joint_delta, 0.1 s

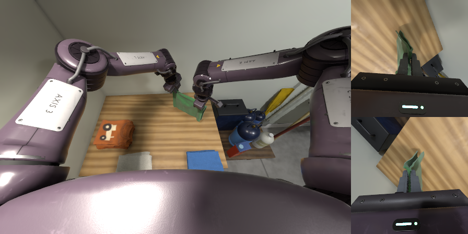R joints 103 22 -124 94 -66 -9 107, 548 -161 685, 27 -20 -94, -75 57 -34, 5. L joints 96 2 -126 56 -43 17 28, 667 -4 684, 26 -21 -94, 75 -57 33, 6. Torso joints 939. Base. Head 0 58. Camera 128 -2 1235, 53 0 -85, 0 -100 0

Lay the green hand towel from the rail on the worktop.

R447487503488512455514495 L463516501513522459490501 B500500500
